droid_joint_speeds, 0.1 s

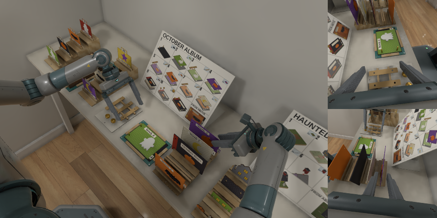R joints 53 39 -39 74 -89 90 -68, 690 -259 138, 0 62 -79, 100 0 0, 30. L joints 30 28 -25 98 -109 93 -55, 582 143 51, 0 -59 -80, -100 1 0, 121. Torso joints 759. Base. Camera 170 -423 922, 47 41 -78, 70 -71 5

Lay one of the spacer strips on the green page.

[0.00, 0.00, 0.00, 0.00, 0.00, 0.00, 0.00, 0.76, -0.03, 0.00, -0.03, -0.08, -0.02, -0.07, -0.08, 0.05, 0.000, 0.000, 0.000, 0.00]
